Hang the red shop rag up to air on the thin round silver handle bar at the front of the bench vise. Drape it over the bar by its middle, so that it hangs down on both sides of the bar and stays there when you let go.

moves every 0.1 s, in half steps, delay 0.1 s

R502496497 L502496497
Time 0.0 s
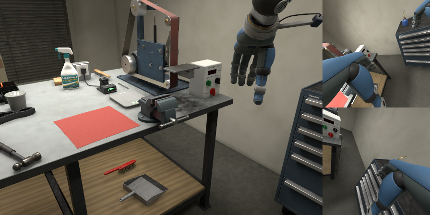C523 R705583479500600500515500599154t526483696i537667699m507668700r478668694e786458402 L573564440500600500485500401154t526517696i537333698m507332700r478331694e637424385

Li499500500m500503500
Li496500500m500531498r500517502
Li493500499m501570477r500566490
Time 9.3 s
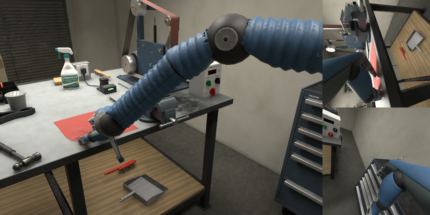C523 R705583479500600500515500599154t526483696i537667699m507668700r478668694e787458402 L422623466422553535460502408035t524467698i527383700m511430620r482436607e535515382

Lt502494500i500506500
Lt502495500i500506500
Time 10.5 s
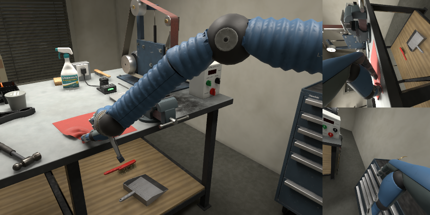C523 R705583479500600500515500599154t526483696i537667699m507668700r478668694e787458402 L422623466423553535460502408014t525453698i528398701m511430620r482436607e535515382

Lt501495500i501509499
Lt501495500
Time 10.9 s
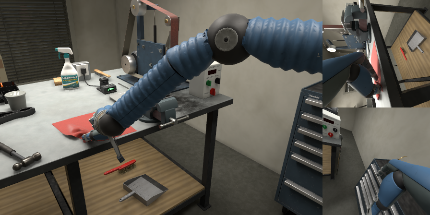C523 R705583479500600500515500599154t526483696i537667699m507668700r478668694e787458402 L422623466423553535460503408006t526448698i529403701m511430620r482436607e535515382

Lt501495500i501508499
Lt500495500i500502499
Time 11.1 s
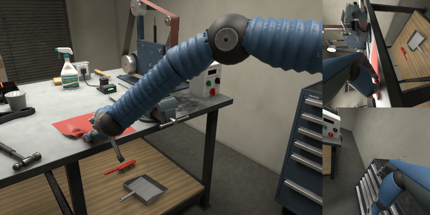C523 R705583479500600500515500599154t526483696i537667699m507668700r478668694e787458402 L422623466423553535460503408002t526446698i529406701m510430620r482436607e535515382

Lt500495500
Lt500495500
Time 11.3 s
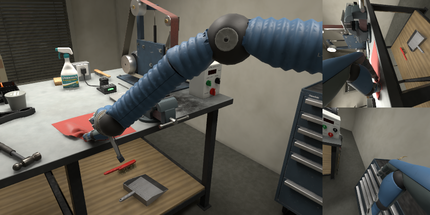C523 R705583479500600500515500599154t526483696i537667699m507668700r478668694e787458402 L422623466423553535460503408000t526443698i529407701m510430620r482436607e535515382

Lt500495500
Lt500494500
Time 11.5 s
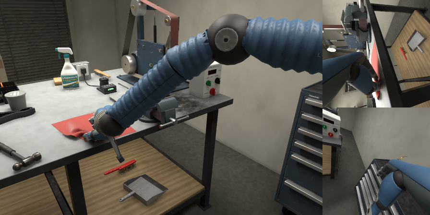C523 R705583479500600500515500599154t526483696i537667699m507668700r478668694e786458402 L422623466423553535460503408000t526440698i529406700m510430620r482436607e535515381

Lt501494500
Lt501494500
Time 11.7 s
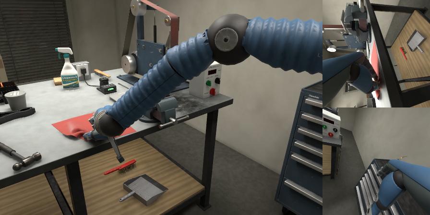C523 R705583479500600500515500599154t526483696i537667699m507668700r478668694e786458402 L422623466423553535460503408000t525438698i529406700m510430620r482436607e535515381

Lt501498499
Lt502486495i502515496m500500497r500500497
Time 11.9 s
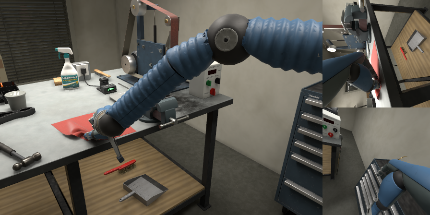C523 R705583479500600500515500599154t526483696i537667699m507668700r478668694e786458402 L422623466423553535460503408000t526434699i529406700m510430620r482436607e535515381

Lt504475490i505527491m500501495r500500495
Lt504468486i506535486m500501495
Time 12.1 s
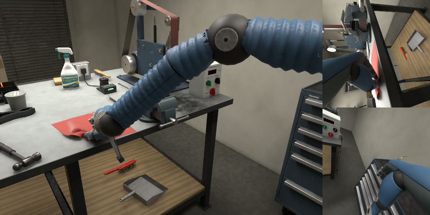C523 R705583479500600500515500599154t526483696i537667699m507668700r478668694e787458402 L422623466423553535460503408000t526432698i529407700m510430619r482435605e535515381

Lm500500495r500500495
Lm500500495r500500495
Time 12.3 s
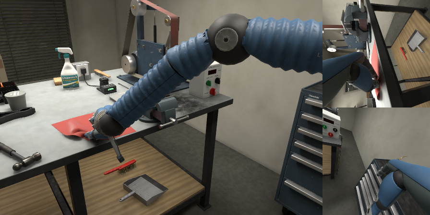C523 R705583479500600500515500599154t526483696i537667699m507668700r478668694e786458402 L422622466422552536460503408000t527432698i533408701m510431616r482435602e535515381

Lt504471488i494529487m500500495
Li492521490m500500495r500499496
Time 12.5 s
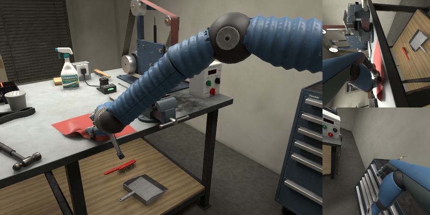C523 R705582479500600500515500599154t526483696i537667699m507668700r478668694e786458402 L422620468423552537460504409000t520424694i543418698m511430613r482435599e535515382

L499522476t512481492m501500495r500499496
L496514481i499521490m501500495r500499496
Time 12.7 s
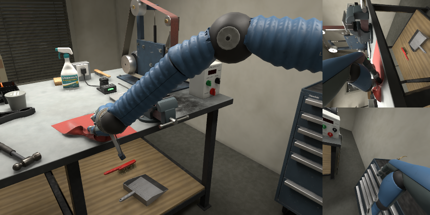C523 R705583479500600500515500599154t526483696i537667699m507668700r478668694e786458402 L423621467422552536460503408000t514421692i537420697m510429611r482435597e535515382

R502496497 L501504491m501500496r500499496
Lm500500496
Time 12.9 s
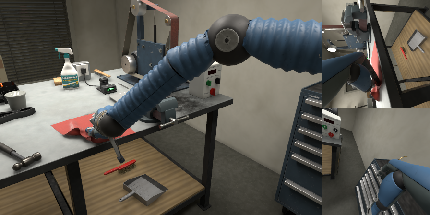C523 R704583479500600500514500599154t526483696i537667699m507668700r478668694e786458402 L422622466422552536460503408000t510421691i532418698m511427609r482434594e535515381

R506498499 L508516484m500500495r500498498
Li496517491m500500496r500498498
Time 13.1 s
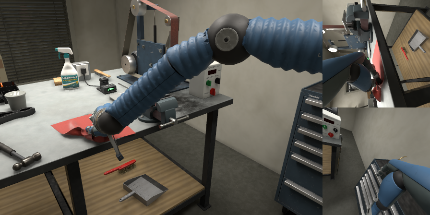C523 R705582479500600500515500599154t526483696i537667699m507668700r478668694e786458402 L422621467423552536460503409000t515421692i539423696m511427607r482434592e535515382

L506518480
R499496497 Lm500501497r500499499
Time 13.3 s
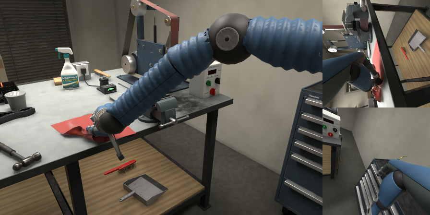C523 R705583479500600500515500599154t526483696i537667699m507668700r478668694e786458402 L422621467422552536460503408000t514420691i537423696m511426605r482432591e535515382

R502496497
L505502492
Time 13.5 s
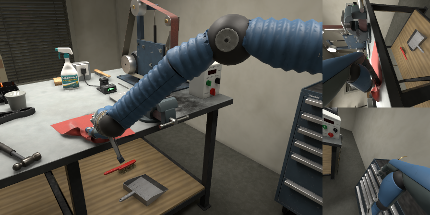C523 R704582479500600500514500599154t526483696i537667699m507668700r478668694e786458402 L422623466422552535460503408000t509421690i532421696m510425604r482432590e535515381

hold
L505504492
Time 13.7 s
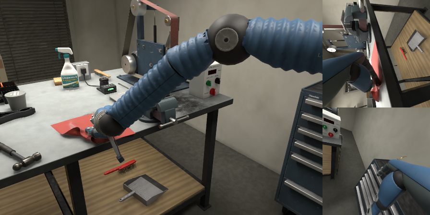C523 R705582479500600500515500599154t526483696i537667699m507668700r478668694e786458402 L422623466423553535460502408000t509421690i532421696m510425604r482431590e535515382

hold
hold
hold
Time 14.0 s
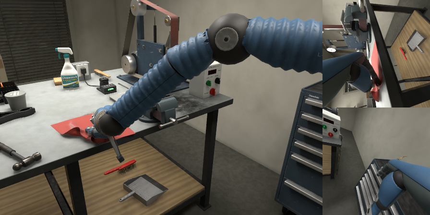C523 R705582479500600500515500599154t526483696i537667699m507668700r478668694e787458402 L422623466423553535460502408000t509421690i532421696m510425604r482431590e535515382

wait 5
L505500492t517481494m501502499
L505498492t516492499i502509496m501503502r500501504
Lt514510504i499494501m500502505r500504510
L507498493t512522507i497484504m500503510r500502512
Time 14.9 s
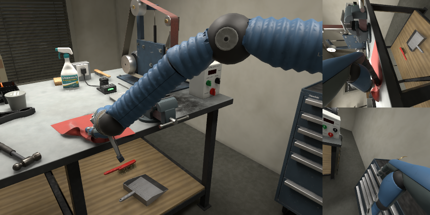C523 R705583479500600500515500599154t526483696i537667699m507668700r478668694e786458402 L422623466423553535460502408000t509421691i532421696m511426604r482432591e535515382

Lt514525507i497482504r500501509
L507498493t517526508i496479506m500500507r500501508
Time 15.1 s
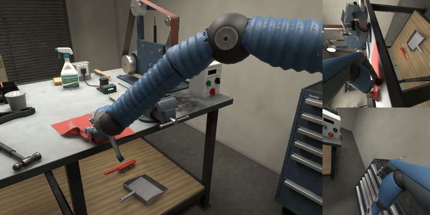C523 R705583479500600500515500599154t526483696i537667699m507668700r478668694e787458402 L422623466423553535460502408000t509425691i532421696m511428608r482435599e535514382

Lt515514503i497485503m500500504
L507496497t506503501i498490502m500500503r500501503
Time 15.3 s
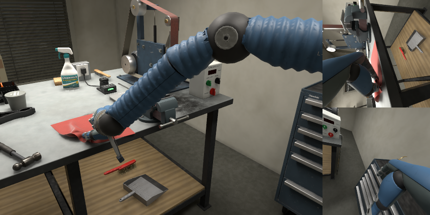C523 R705582479500600500515500599154t526483696i537667699m507668700r478668694e787458402 L422623465423553535460502408001t522445698i529406700m511428614r482435604e535514382

Lt502497500
Li499498500m500501502
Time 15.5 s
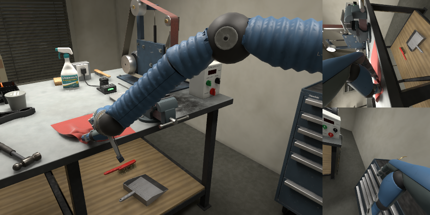C523 R705582479500600500515500599154t526483696i537667699m507668700r478668694e787458402 L422623465423553535460502408010t526449698i528399701m511428617r482436607e535514382

Lt502496500i500501500
Lt502497499i500502499m500501502
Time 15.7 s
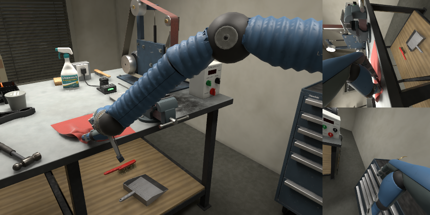C523 R705582479500600500515500599154t526483696i537667699m507668700r478668694e787458402 L422623465423553535460502408007t526446698i528398701m511429619r482436607e535514382

Lt502497499i500503499
Lt501494499i501509499
Lt500496500i501507499
